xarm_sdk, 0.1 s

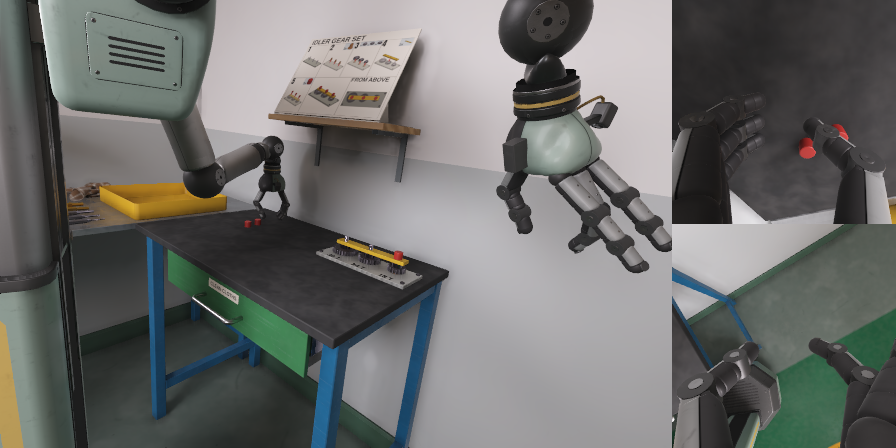R 477 -425 1066, 42 -3 -91, -9 -100 -1, 50, tips 0 -35 145, 23 102 129, 0 33 147, -23 103 129. L 461 493 848, 5 0 -100, -98 19 -5, 38, tips 0 29 145, 23 -26 146, 0 -27 147, -23 -27 146. Base. Camera 36 -644 1153, 51 82 -25, 86 -49 11
right.set_servo_cartesian([477.4, -425.4, 1066.1, -179.6, -25.1, -5.5])
right.set_gripper_position(334)
right.move_thumb(0.0, -34.6, 144.8)
right.move_index(23.0, 102.4, 129.3)
right.move_middle(0.0, 32.6, 146.8)
right.move_ring(-23.0, 102.8, 128.8)
left.set_servo_cartesian([461.4, 493.2, 848.5, -177.2, 0.6, -101.2])
left.set_gripper_position(257)
left.move_thumb(0.0, 28.9, 144.7)
left.move_index(23.0, -26.4, 146.4)
left.move_middle(0.0, -26.9, 146.6)
left.move_ring(-23.0, -26.6, 146.3)
base.move(0.0, 0.0, 0.0)

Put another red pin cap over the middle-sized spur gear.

right.set_servo_cartesian([477.5, -425.4, 1066.0, -179.6, -25.1, -5.4])
right.set_gripper_position(336)
right.move_thumb(0.0, -34.3, 144.8)
right.move_index(23.0, 103.1, 129.4)
right.move_middle(0.0, 32.5, 146.7)
right.move_ring(-23.0, 102.7, 128.7)
left.set_servo_cartesian([450.2, 526.4, 844.0, -176.8, 0.7, -103.1])
left.set_gripper_position(256)
left.move_thumb(0.0, 28.6, 144.7)
left.move_index(23.0, -26.8, 146.3)
left.move_middle(0.0, -26.8, 146.7)
left.move_ring(-23.0, -26.8, 146.3)
base.move(0.0, -0.2, 0.0)
